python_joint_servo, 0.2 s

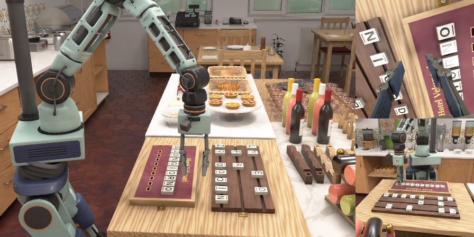R joints 9 33 -27 110 21 42 60, 426 -237 78, 0 -1 -100, -95 31 0, 47. Torso joints 403. Base. Camera 131 -1329 629, 21 92 -33, 97 -22 -1
arm.servo_j([0.155, 0.575, -0.476, 1.916, 0.368, 0.738, 1.041])
arm.gripper.move(0.047)
torso.move(0.403)
base.move(0.000, 0.000, 0.000)

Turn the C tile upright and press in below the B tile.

arm.servo_j([0.134, 0.645, -0.458, 1.792, 0.382, 0.788, 1.089])
